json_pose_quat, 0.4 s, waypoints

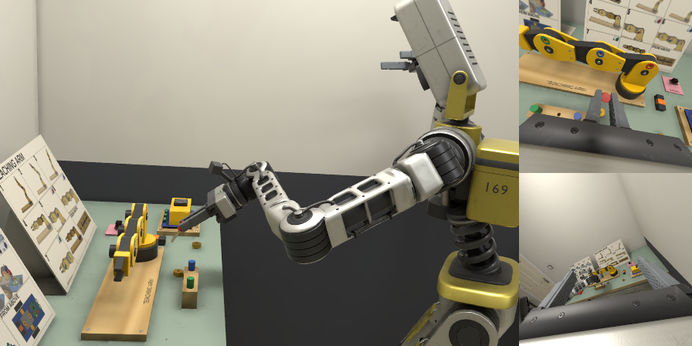R 271 -296 526, 76 64 -7, 59 -74 -31, 110. L 570 300 134, 70 42 -58, 52 -86 0, 15. Base. Camera -104 1375 582, 41 -88 -24, -90 -43 7
{"right": {"position": [0.271, -0.296, 0.526], "rotation": [0.332, -0.719, -0.137, -0.595], "gripper": 0.110}, "left": {"position": [0.570, 0.300, 0.134], "rotation": [0.125, -0.856, -0.236, -0.443], "gripper": 0.015}, "base": [0.000, 0.000, 0.000]}

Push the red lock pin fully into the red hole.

{"left": {"position": [0.633, 0.246, 0.138], "rotation": [0.175, -0.722, -0.198, -0.639], "gripper": 0.001}}
